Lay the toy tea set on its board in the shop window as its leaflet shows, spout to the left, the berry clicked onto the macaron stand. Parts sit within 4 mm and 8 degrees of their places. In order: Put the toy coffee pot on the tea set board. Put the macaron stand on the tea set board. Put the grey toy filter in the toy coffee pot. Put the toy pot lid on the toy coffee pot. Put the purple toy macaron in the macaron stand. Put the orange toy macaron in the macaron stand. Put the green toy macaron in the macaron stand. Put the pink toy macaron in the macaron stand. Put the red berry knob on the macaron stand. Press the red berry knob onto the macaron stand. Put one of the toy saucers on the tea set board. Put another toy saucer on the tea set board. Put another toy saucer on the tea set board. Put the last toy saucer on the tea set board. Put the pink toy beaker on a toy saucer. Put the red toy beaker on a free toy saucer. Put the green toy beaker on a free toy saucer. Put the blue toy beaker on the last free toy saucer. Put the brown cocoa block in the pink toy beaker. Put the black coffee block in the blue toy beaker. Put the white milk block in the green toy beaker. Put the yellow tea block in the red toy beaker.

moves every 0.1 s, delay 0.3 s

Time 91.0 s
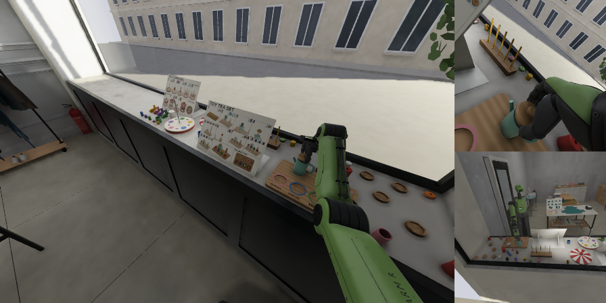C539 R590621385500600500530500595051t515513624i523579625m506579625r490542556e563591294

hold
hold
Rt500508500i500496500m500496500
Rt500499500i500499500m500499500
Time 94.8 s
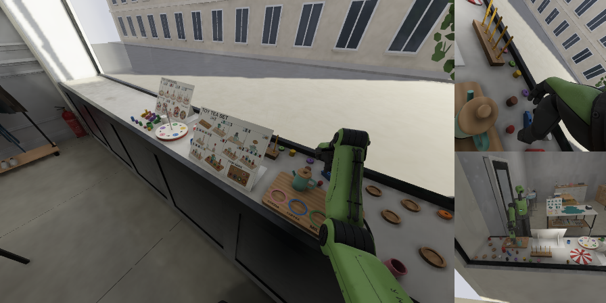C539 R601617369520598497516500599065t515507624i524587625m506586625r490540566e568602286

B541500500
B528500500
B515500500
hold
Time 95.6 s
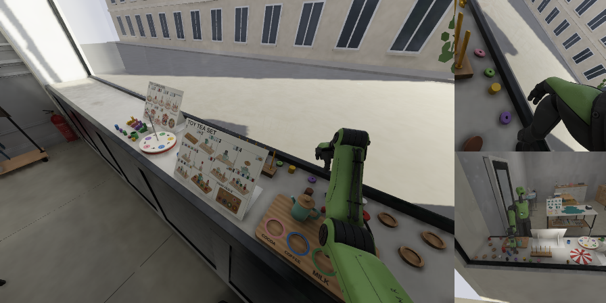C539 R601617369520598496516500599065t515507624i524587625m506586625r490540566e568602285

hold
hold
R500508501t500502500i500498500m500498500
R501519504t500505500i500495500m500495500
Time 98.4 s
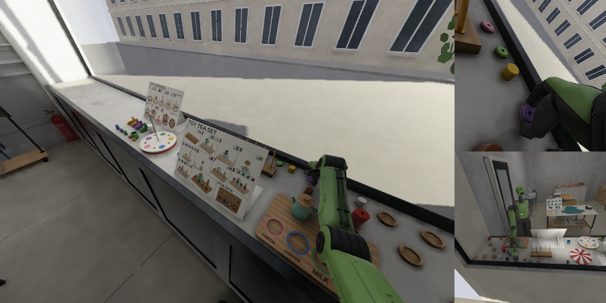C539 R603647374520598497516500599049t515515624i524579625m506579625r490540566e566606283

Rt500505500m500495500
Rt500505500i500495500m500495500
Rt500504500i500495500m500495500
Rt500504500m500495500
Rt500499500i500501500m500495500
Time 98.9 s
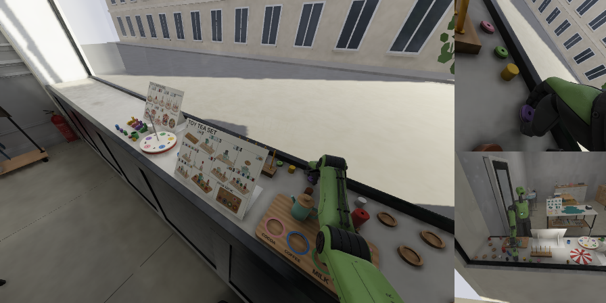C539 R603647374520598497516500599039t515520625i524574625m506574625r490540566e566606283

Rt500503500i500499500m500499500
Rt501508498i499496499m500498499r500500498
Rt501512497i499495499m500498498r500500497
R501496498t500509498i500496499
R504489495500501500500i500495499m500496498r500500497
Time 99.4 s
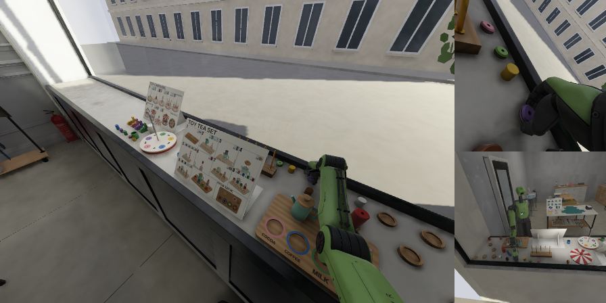C539 R603647374520598497516500599034t515521625i524571625m506569626r490540566e566606283

R509478492500503500500m500496499r500500497
R513468488500505500500t501508498
R517460485500506500500t501509498r500500497
R519455482500507500500t501510498m500495499
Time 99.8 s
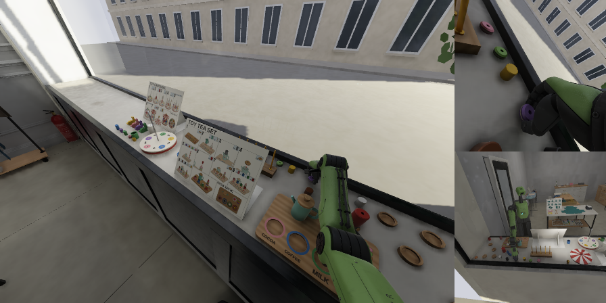C539 R604646373521598497516500599032t515523624i524571625m506570625r490540563e567607283

R519455483500507500500t501511498i499494499r500501497
R516461485500506500500t502512498i499493499r500501497
R513469488499505500500m500494499
R510477491499504500500m500494498r500501498
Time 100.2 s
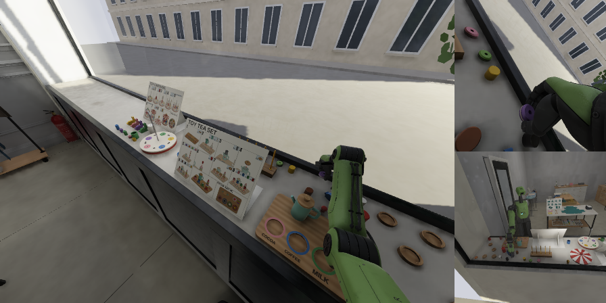C539 R610630367520598495524500597032t515524624i524571625m506570625r490541559e571606281

R507486494
R503494497500501500500
R501498499
hold
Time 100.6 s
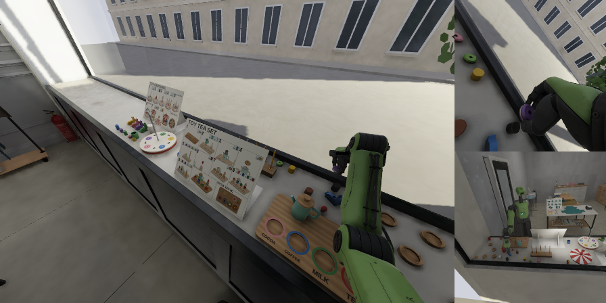C539 R616617362520598494531500595031t515524624i524570625m506569625r490542556e576602282

hold
B496500503
B484500511
B468499523
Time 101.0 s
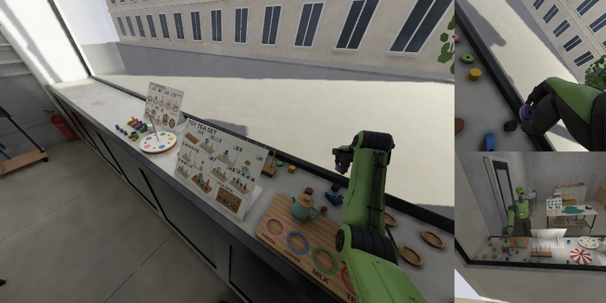C539 R617615361520598493532500595031t515523624i524570625m506569625r490542556e576601282

R497497497 B454499533
B446498538
B447498538
B455499533
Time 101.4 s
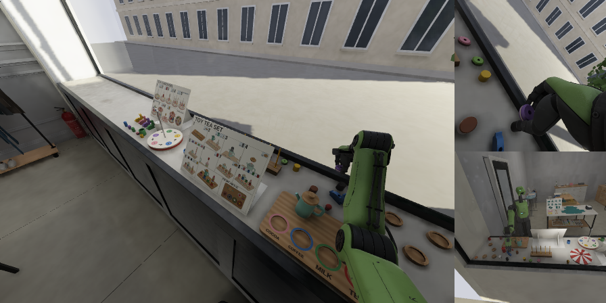C539 R616616361520598493532500595031t515523624i524570625m506569625r490542556e576601281

B469499521
B484500509
R502502503 B488500496
B477500481
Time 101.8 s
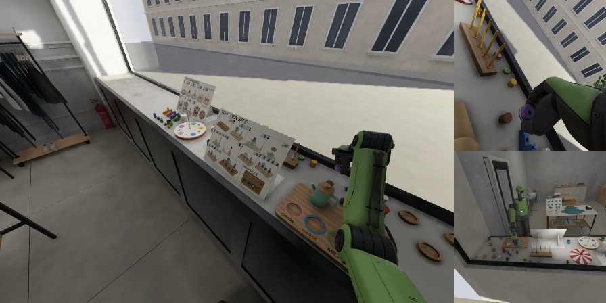C539 R617615361520598494532500595031t515523624i524570625m506569625r490542556e578601284

B461501471
R498495492 B450502463
R498494492 B446502461
B450501466
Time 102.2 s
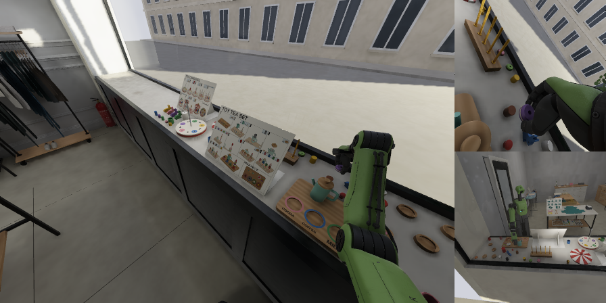C539 R616616360520598492532501595031t515523624i524570625m506569625r490542556e575601279

B463501475
B479500485
R501502504
hold
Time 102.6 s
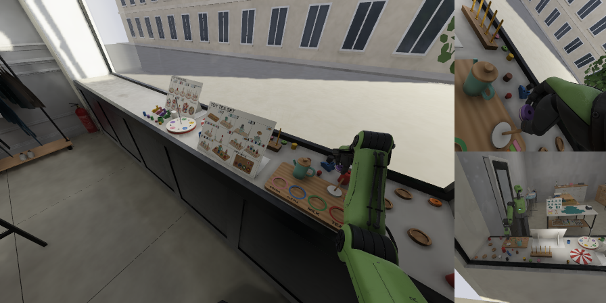C538 R617615362520598494532499595031t515523624i524570625m506569625r490542556e577602286

hold
Rt500513497r500501500
hold
hold
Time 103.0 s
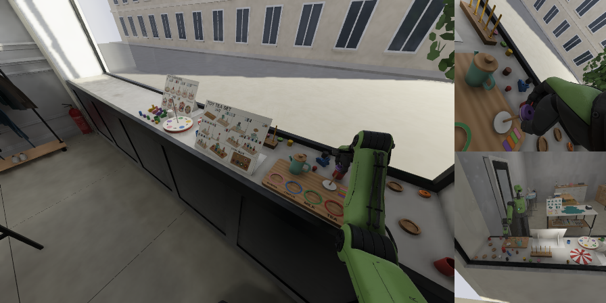C539 R617615361520598493532500595031t515523624i524570625m506569625r490542556e576601281

hold
R500502501
R501506500
R501511499500501500500
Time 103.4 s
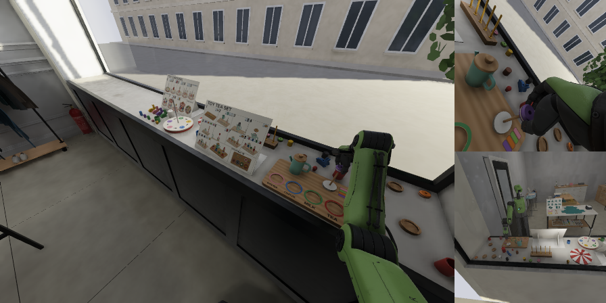C539 R617615361520598493532500595031t515524624i524570625m506569625r490543556e576601282

R501513500
R501513500
R500517500
R500522500
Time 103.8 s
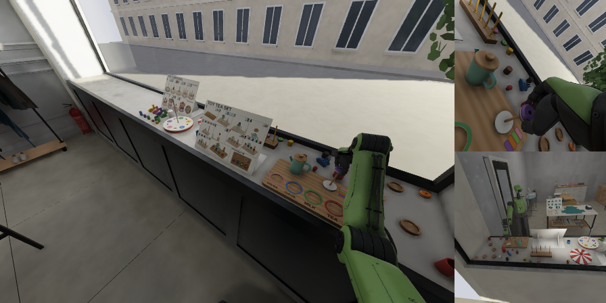C539 R617618361520598493533500594031t515524624i524570625m506569625r490543556e576602281

R500525500
R500526500
R499527500
R499526500t502512497i499493498
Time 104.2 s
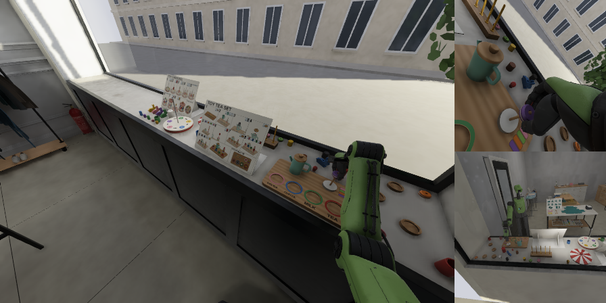C539 R617626361520598493533500594031t515524624i524570625m506569625r490543556e576605279

R499522500
R500516501
R500510500500500500500
hold
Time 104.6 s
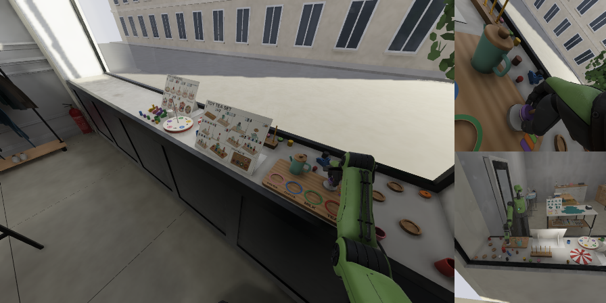C539 R617637361519598493533500594031t515523624i524570625m506569625r490543556e574609277

hold
Rt501510498i499495499m500496499
Rt500503500i500498500m500499500
Rt500499500i500501500m500501500
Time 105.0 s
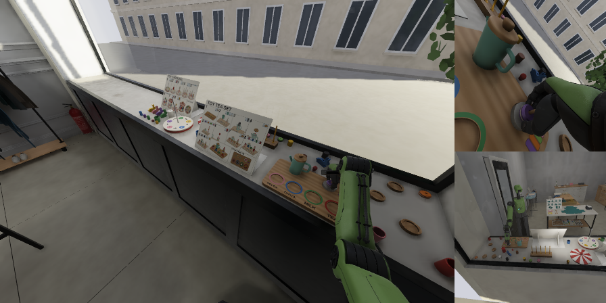C539 R617640361519598493533500594031t515523624i524570625m506569625r490543556e574610276

Rt500498500i500502500m500502500
Rt500497500i500504500m500503500
Rt500496500i500504500m500504500
Rt500496500i500506500m500506500r500498504
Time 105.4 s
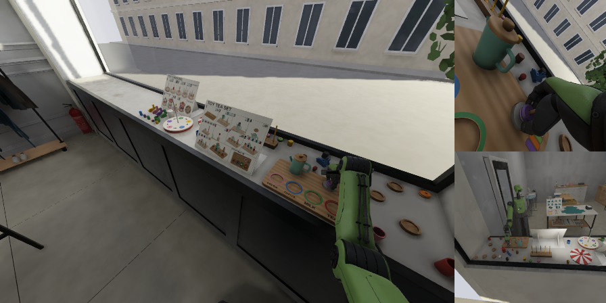C539 R617640361519598493533500594034t515522624i524571625m506570625r490543556e574610276

Rr500499505
Ri500502500r500499505
Rr500499506
hold
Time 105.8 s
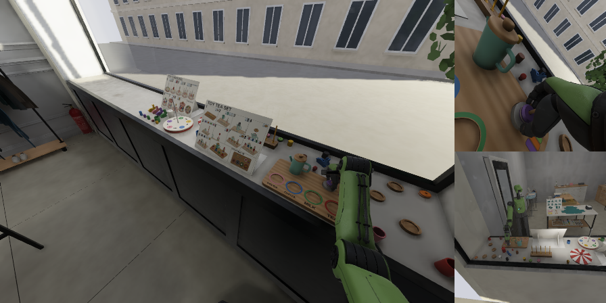C539 R617640361519598493533500594043t515518624i524576625m506575625r490542558e574610276

Rr500499504
R500498500
R500490500
R500481500
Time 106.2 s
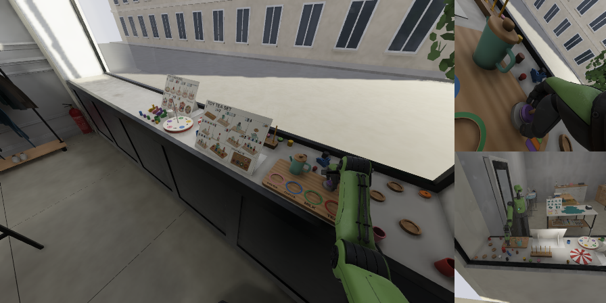C539 R617640361519598493533500594045t515517624i524577625m506577625r490541564e574610276

R500469500
R498460499
R493454495500499499500
R486459487499497499500
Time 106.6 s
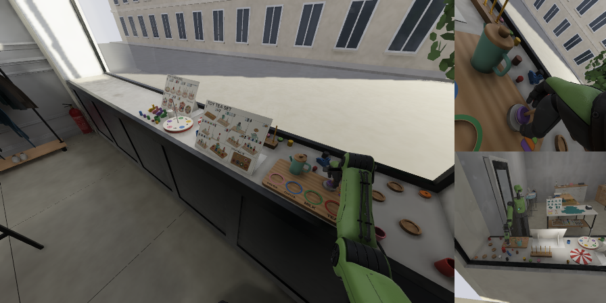C539 R617635361520598493533500594046t515517624i524577625m506577625r490540566e574609277

R475475476499495498500
R466494467499494498500
R461507461498492497500
R461510461498491497500
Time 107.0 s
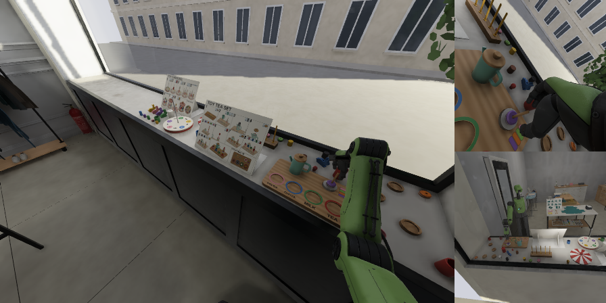C539 R614617358521598494531500595046t515517624i524577625m506577625r490540566e575606279

R461513462498490497500
R461517463499489497500
R462520463499488497500
R463520464499488498500
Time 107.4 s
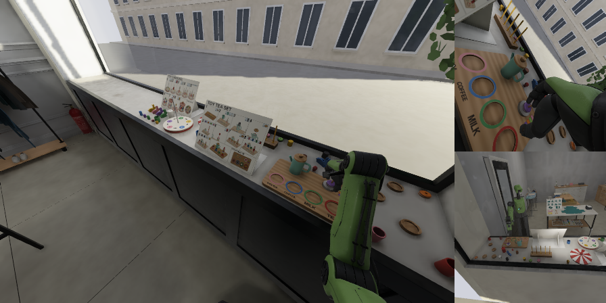C539 R598619342526596496519499598046t515517624i524577625m506577625r490540566e568619270

R468517469498490499500
R473515474499492499500
R480512481499494500500
R486509486499496500500
